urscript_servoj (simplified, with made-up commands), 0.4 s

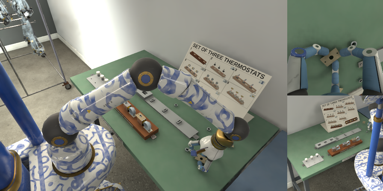R joints 15 52 -25 78 30 73 -104, 508 -204 855, -15 29 -95, 56 82 16, 30, tips 0 -25 132, 17 10 132, -20 12 132. Torso joints 512. Base. Camera 124 -490 1559, 34 68 -65, 89 -46 -2
servoj([0.2572, 0.9114, -0.4278, 1.3618, 0.5177, 1.2720, -1.8194])
rq_move(202)
set_thumb([0.000, -0.025, 0.132])
set_index([0.017, 0.010, 0.132])
set_middle([-0.020, 0.012, 0.132])
set_torso([0.512])
set_base([0.000, 0.000, 0.0000])

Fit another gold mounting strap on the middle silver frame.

servoj([0.1972, 0.8220, -0.4651, 1.4444, 0.5236, 1.2832, -1.7941])
rq_move(207)
set_thumb([0.000, -0.023, 0.131])
set_middle([-0.018, 0.010, 0.131])
